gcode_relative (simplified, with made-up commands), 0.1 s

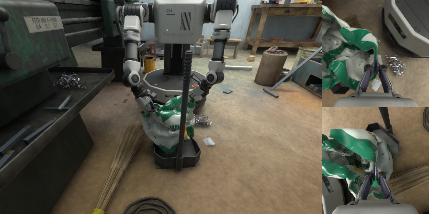R 629 -94 280, -2 50 -86, 79 -52 -33, 1. L 452 87 289, -38 -50 -78, -84 54 7, 2. Camera 1303 -1 733, -85 -8 -52, -10 100 0

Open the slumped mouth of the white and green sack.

T1 G91 G1 X0.0 Y0.0 Z0.0 A0.0 B0.0 C0.0 S0.0
T2 G91 G1 X0.0 Y0.0 Z0.0 A0.0 B-0.6 C-0.3 S0.0
